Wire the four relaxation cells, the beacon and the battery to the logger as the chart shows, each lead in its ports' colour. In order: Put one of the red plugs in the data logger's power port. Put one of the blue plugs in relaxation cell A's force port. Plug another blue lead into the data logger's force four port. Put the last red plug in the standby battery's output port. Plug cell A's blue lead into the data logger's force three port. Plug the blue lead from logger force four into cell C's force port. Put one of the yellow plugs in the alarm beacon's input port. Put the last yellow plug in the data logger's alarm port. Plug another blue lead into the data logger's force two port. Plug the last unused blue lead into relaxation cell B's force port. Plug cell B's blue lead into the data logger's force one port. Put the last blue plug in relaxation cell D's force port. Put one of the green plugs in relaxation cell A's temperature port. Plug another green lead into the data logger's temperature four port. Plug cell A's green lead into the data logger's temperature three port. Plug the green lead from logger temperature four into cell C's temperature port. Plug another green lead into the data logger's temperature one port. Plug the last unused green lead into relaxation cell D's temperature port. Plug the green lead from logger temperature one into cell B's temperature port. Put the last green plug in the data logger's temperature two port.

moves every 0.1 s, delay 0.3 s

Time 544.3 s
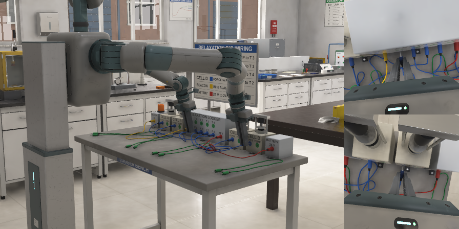C510 R583627774520597516561500421011e551526687 L524628851520597515560499420011e437529871

R514499511 L513499512
R511499508 L511499510
R503499502 L502499504
R499499499 L497499500
R498499498 L496498499
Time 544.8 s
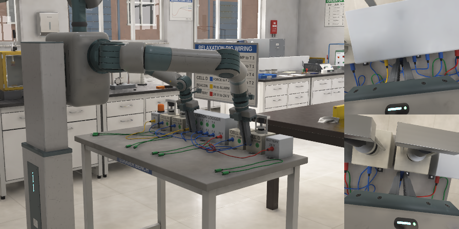C510 R587628777518597515561500421011e551528692 L528628854519597514561500421011e439531869

hold
R499498499
hold
L497498500
hold
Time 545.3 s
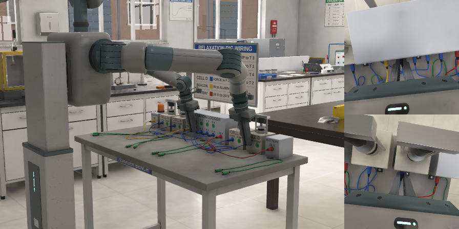C510 R587628777520597515561500421011e551527691 L528628854521597515561500421011e439530870

R499498499500500499512 L497498500500500500512
hold
hold
hold
R498497500 L498498500
R497495500 L497494499
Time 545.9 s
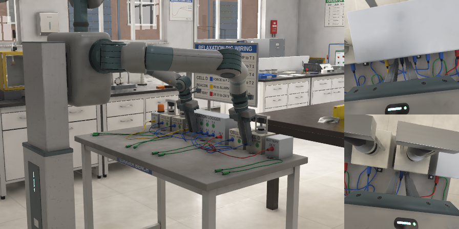C510 R587628776520597516561500421023e551527691 L527628854521597515561500421023e438530870

R495488498500501500500 L493486497500499500500
R491481495500503500500 L488477494500498500500
R484474491500507500500 L478471490500494500500
R474470488500513500500e500481488 L464468488500488500500e486476512
R461470485500522500500e499481489 L447472489500481500500e478476517
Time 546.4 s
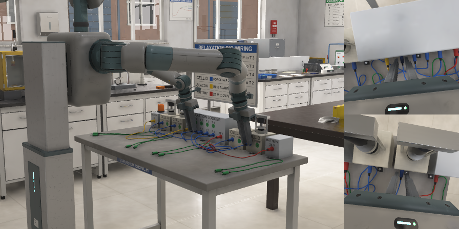C510 R586626776521597515561500421023e551526690 L526625853521597515561500421023e438529871

R447475484500531500500e500485495 L429478493500473500500
R436482485500540500500e500498502 L417486498500465500500
R431489487500548500500 L411492503500458501500
R429495490500553500500e500535519 L410499508499454501500
R430498493500556500500e500537528 L412501511499452501500
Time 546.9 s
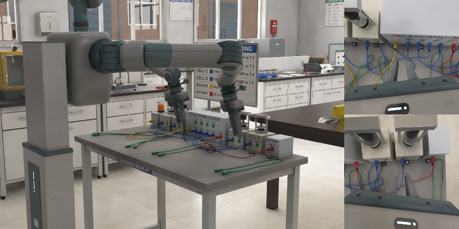C510 R576616771523597511543500410023e551520685 L512615849518596519574500433023e430520876

R430501495500558501500e498539536 L413503513499450501500
R428503497499559500500e497535541 L412504515500449501500
R425505499499561501500e495533544 L410505517500447501500
R424507501499562500500 L408507519500446501500
R424507502500562500500 L407508521500445501500
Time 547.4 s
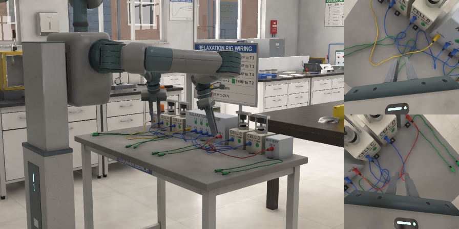C510 R546614767524597492466501406023e551528691 L474614853503597525600499495023e413519886

R423508504500563500500 L406509522500445501500
R422509505500564500500 L406510523499444501500e413508509
R423511506500565500500 L407511523499444502500
R424512506499565501500 L410512523500444501500
R431513506500562501500e487533513 L417513522500447501500
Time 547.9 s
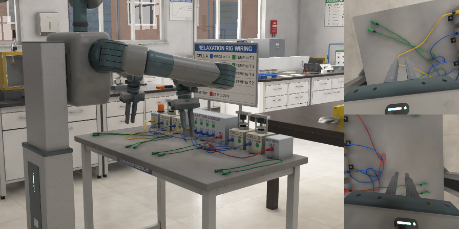C510 R519616768511597477410500456023e548541707 L442617860487597521581499558023e386523893

R439513506500557501500e488530507 L426513520500452501500
R450514505500549501500 L440513517500459501500
R461515504500540501500 L452513513500466501500
R473514503500530500500 L467512509501475501500
R483511502500520500500 L479510505501483501500
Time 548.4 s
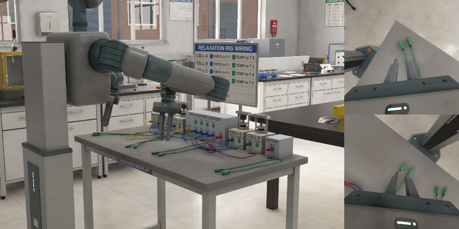C510 R487622771488597477412500547023e543554716 L404623871475597503514500599023e348526892

R491507500500512500500 L489507503
L495504501500495500500
hold
R500500499 L499499499
hold
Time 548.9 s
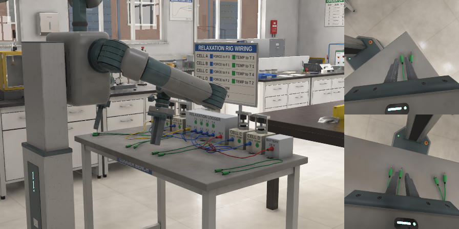C510 R478627772481597482433500574023e540562715 L393627874475597496484500599023e334527888

hold
hold
hold
R501500498 L501498498
R501500497 L501498497
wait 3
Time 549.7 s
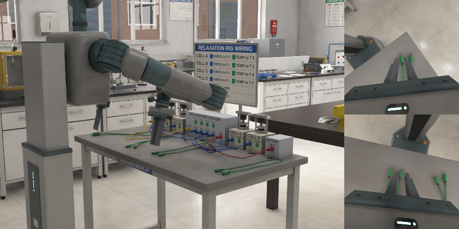C510 R478627773481597483434500575023e540563715 L393627874475597495483500599023e333527888

L500499499
hold
R500503499 L500503499
R500511500 L499511499
R499520500500501500500 L498520499500499500500
R499524500 L499524499
R499523500 L499523499
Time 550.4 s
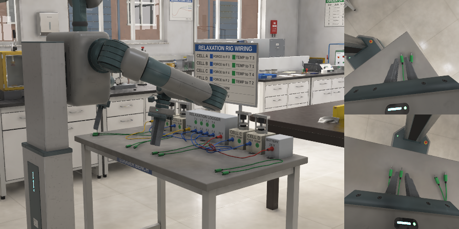C510 R479627772481597483434500575023e540563714 L393628874475597495483500599023e334527888

R500517500 L500516499
R500511499 L500510499
hold
hold
hold
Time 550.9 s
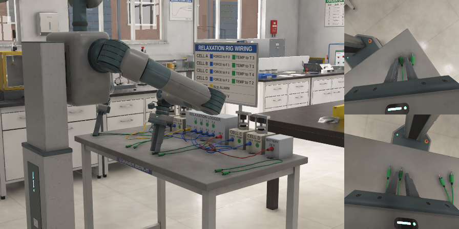C510 R478636773480596482435501576023e538567713 L393636874474597495482501598023e336530888

R500500499501500500477 L500500498500500500477
hold
hold
hold
hold
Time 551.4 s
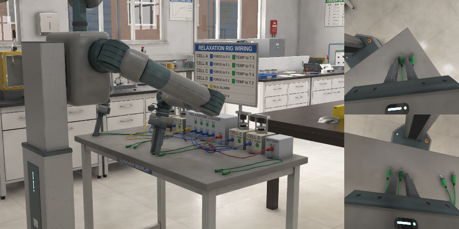C510 R478637773481597483435500576014e538568713 L393637874475597495482500598017e337530889

hold
R500496499 L500497498
R500491499500499500500 L501492499500501500500
R501483500500494500500 L505484500500506500500
R503476501500487500500 L511477501500511500500
R508467505500476500500 L521471503500521500500e517491506
R514460510500465500500 L533470505500530500500e531488510
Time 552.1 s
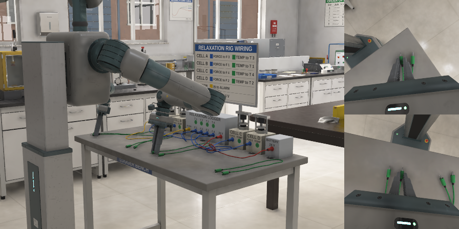C510 R479636773481597483434500575011e538568713 L393636874475597495483500598012e337530889

R524456517499452500500 L546471507501541500500
R532456523499442500500 L557474510501550500500
R540460529499434500500 L564478511501557500500
R544466533500431500500e500451536 L567482512500560500500
R546474535500430500500e502433532 L567487512500560500500
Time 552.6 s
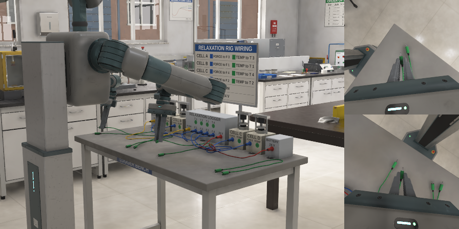C510 R484622777489597477409500541011e540558721 L405626876475597505520500598012e344527891

R548480536500430500500e502423527 L567491513501560500500e546491503
R550486537501430499500e501436517 L566495513501560499500e542492502
R551490537501431500500e501457506 L566498513501560499500e538494500
R551495537501432500500 L565501514500559499500e532494499
R550500537500433500500 L564504514500558500500
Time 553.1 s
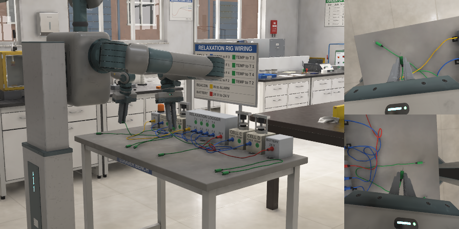C510 R502611791513597477414499449011e541535736 L431620882486597522585500552012e365523894

R549504536500434499500 L562506516501557499500
R548507537501435499500 L562508517501555499500
R547510536501438500500 L560511519501553499500
R545512534501445500500 L556512520501547499500
R542513531501453500500 L551513520500540499500e529505496
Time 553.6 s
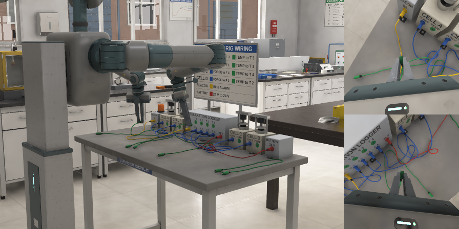C510 R522610806525597496489499401011e542523736 L457622888506597524597500474012e378521894

R536512527501465499500e500507499 L542511520500530499500
R529509521501476499500 L534508519500520499500e526505495
R521505515501486499500 L524504514501512499500e519507496
R513503509 L515503510e514508497
R507500505
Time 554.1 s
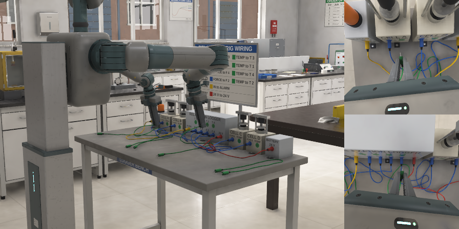C510 R539615819521597513554499416011e544524731 L478627896519597517567500425012e389522893

hold
L501498500
hold
hold
hold
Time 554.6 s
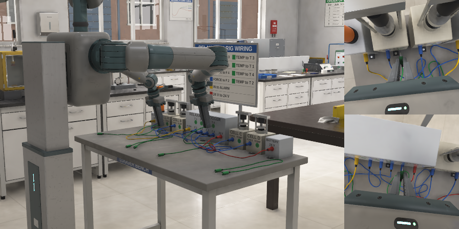C510 R543616823521597515561500421011e543525732 L484628900521596516561500421012e393524892

R504500501 L504499501
R508500504 L508499504
R510500505 L510499506
R510500506 L510499506
R510499506 L510499506
R511499507 L510499507
R513499508 L511499509
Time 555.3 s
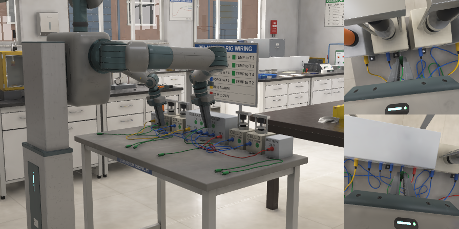C510 R545616824520597515561500421011e543526733 L486628902521597516561500421012e395524892

R513500508 L512499509
R511500507 L510499508
hold
R503500501 L502499502
R500500498 L499499499
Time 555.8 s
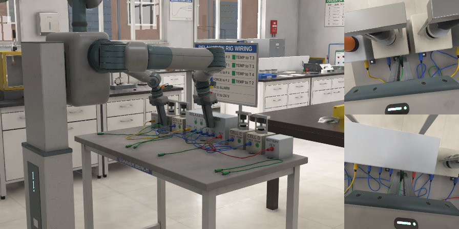C510 R548616826519597514561500421011e542526736 L488628903520597515561500421012e399525891

R499500497 L498499498
hold
hold
hold
hold
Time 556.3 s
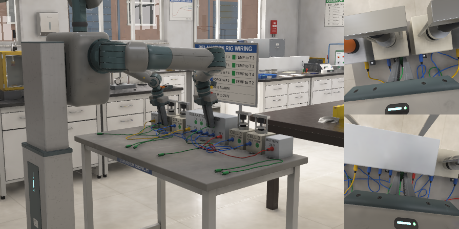C510 R548617827520597515561500421011e542526735 L489628904521597516561500421012e399525891

R500499498500500500512 L499499499500500500512
hold
hold
hold
R498497498 L499496498
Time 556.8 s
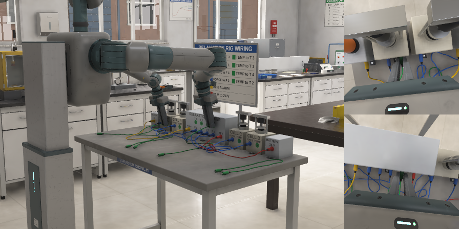C510 R549617827521597516561500421023e543526735 L489628904521597516561500421023e398525891

R498494498 L498493498
R496489496500501500500 L496487496500499500500
R493481493500503500500 L493481493500497500500
R487475488500509500500 L485474489500493500500
R479471481500516500500 L475470485500487500500
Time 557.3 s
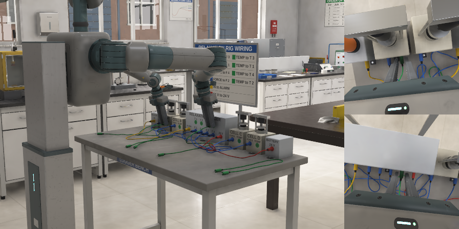C510 R548616826521597515561500421023e543526734 L488627904521597516561500421024e397525891

R469473473500527500500e501481497 L463470481500479500500
R460478464500538500500e500482499 L450475477500471500500
R455486458500548500500e499494502 L442482476500463500500
R453495455500555500500e499507506 L438490478500457501500e473492503
R454502454500560500500e497514508 L437495480499453501500
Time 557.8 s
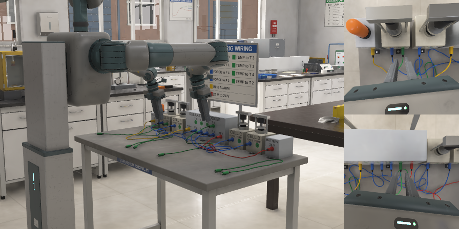C510 R541606820523597511544500410023e544520732 L480617899518596519573500432024e390519893

R455507454500563500500e497516508 L436499482500451501500
R455511453500565501500e498519505 L435502483500450501500
R454513452499567501500 L432505485500448501500
R453515451499569501500 L430506486500447501500
R453518450499570500500 L429508486499445501500
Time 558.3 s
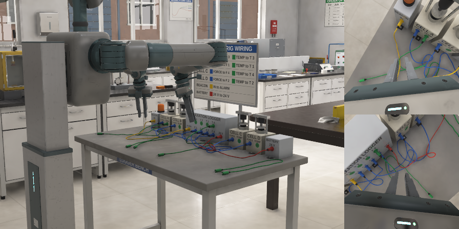C510 R523606803525597493468501405023e543520733 L455614891505597526599499485024e378515894

R453520449499572500500 L428509487500444501500e461511499
R454522449499573500500 L428511489500444501500e458510497
R454524450499573501500 L429512490500444501500e454508495
R457525454499570501500 L434513491500446500500
R462524459500565501500 L440514492500449500500
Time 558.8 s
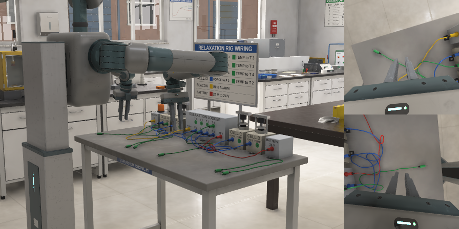C510 R504612784508597476404501472023e544530731 L428617886486597521583500556024e363519894

R470523467499556501500 L451515494500456501500
R477522474499547501500e502524462 L462515496500464501500
R485518483499534500500e501517473 L475514497500474501500
R492514489500524500500e500511481 L485512498500482500500
R496508494 L492508498500490500500
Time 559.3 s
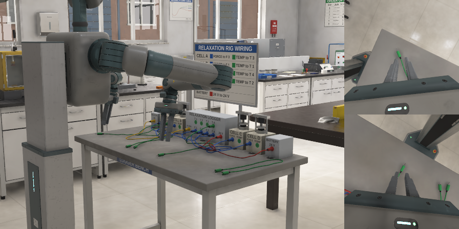C510 R489622767485597479418500558023e547543714 L403623883476597507526500596024e344523891

R498504497
R499501498500502500500
R500500499500501500500
hold
hold
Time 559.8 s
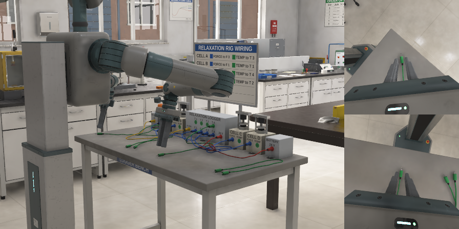C510 R486627764480597484437500578023e547548706 L398627883474597501506500600024e339525890

R500509499 L501508499
R499519500 L502518498500499500500
R499525500 L501524498
R499525500 L501524498
R500519499 L500518499
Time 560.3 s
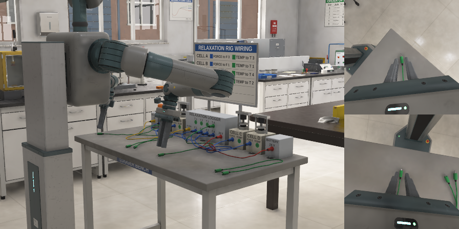C510 R486628764480597484437500578023e547548706 L398629883474597501506500600024e339525890

R500512499 L500512499
R500506499
hold
hold
R500500499500500500477 L500500499500500500477
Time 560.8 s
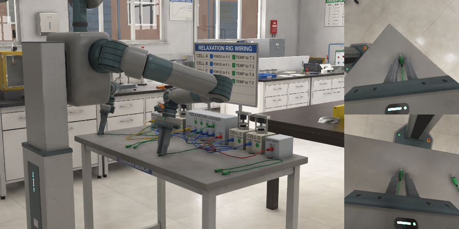C510 R486636765480597484437500578023e545553706 L399637883474597501505500600024e343528891

hold
hold
L499500498
hold
hold
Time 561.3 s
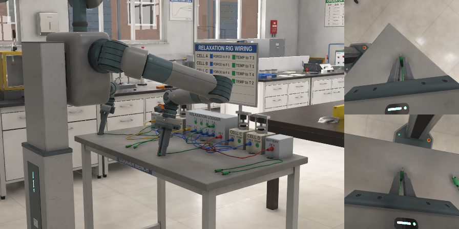C510 R486637765480597484437500578011e545554706 L399637883474597501505500600012e343529891

R500497499 L500496498
R500494499 L501491497500501500500e503495501
R502488499500496500500 L504482496500504500500
R505483499500491500500 L510473493500507500500
R511477500500483500500 L521466488500513500500
R519474501500475500500 L532462482500519500500
R529473502500466500500 L547461474500527500500
R539474504500457500500e505468514 L560462467500533500500e565485512
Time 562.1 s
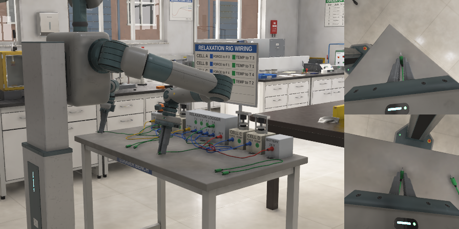C510 R487634765480597483435500576011e546552707 L400633882475597502508500600012e343527891

R547477505500449500500e504467515 L572466462500540500500e583484509
R553480506500443500500 L579470458501544500500e594483504
R556485506500439500500 L583475456500547500500e598487497
R558488507500437500500 L586479455500549500500e598488490
R558491508500436499500 L587483454500550500500e596489483
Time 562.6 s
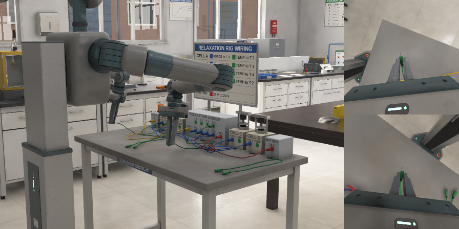C510 R498624766490597476407500537011e548541711 L419618872477597511544500590012e361522894

R559494509500436499500 L588487454500550500500e592489477
R559497510500436499500 L589490455500549499500e584492473
R559499510500436499500 L590493455500549499500e577494470
R558502511500436499500 L590496457500549499500e571498467
R557504513500436499500 L591498458500550499500e564498466
